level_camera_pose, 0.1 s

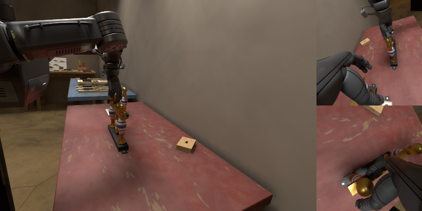R -222 197 818, -38 85 36, 62 53 -58, 52, tips 12 7 104, 20 72 105, 5 72 105, -8 34 54, -18 34 48. L -322 109 1050, -15 96 -25, -85 0 52, 58, tips 12 -4 104, 20 -74 105, 5 -74 105, -8 -34 56, -18 -33 50. Camera 386, 2 27 96, 100 -7 0
R445549455462585536562553442052t500500500i500500500m500500500r500500500l500500500 L419527512485596475415500552058t500500500i500500500m500500500r500500500l500500500

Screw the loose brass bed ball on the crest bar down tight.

R445548454462585536562553442052t500501500i500501500r500500501 Lm499500500r500500499l500501500
